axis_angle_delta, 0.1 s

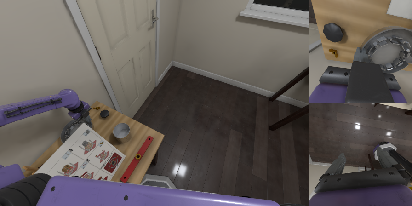R 451 -669 354, 0 0 -100, -100 6 0, 94. L 433 434 66, 0 -1 -100, -92 39 -1, 2. Base. Head 6 54. Camera 123 8 722, 58 6 -81, 10 -100 0

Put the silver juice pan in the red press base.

right position: -0.1 -0.1 0.0; rotation: 0.56 -0.82 -0.08 0.1
left position: -0.3 0.0 8.4; rotation: 0.14 0.17 0.98 3.4; gripper: 0.0
base: 0.0 0.0 0.0
